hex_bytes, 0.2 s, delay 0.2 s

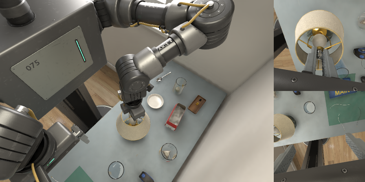R -170 400 41, 0 100 0, -63 0 -78, 110. L -10 605 243, 0 100 0, 47 0 -88, 13. Base. Camera 840, 1 86 51, 100 -1 0

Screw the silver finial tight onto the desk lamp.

800800800800800800000800800800803808DB7EC7800800800
